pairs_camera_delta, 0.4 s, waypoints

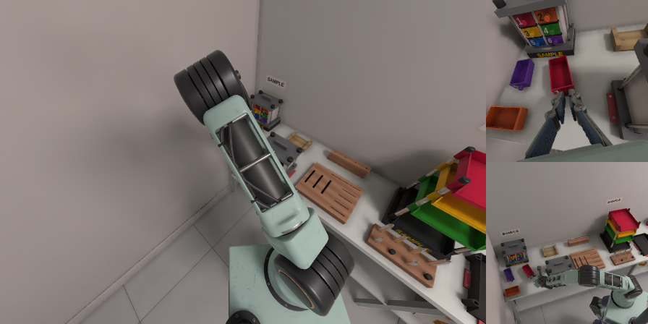R 38 -122 892, 30 -1 95, 89 36 -28, 11. Base. Camera 647, 0 -63 -78

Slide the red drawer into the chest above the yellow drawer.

position x=-50 y=+100 z=-120 rotation rx=-0.3 ry=+2.8 rz=+3.7 grip=-11 | base forward=+0 left=+0 turn_left=+0.0
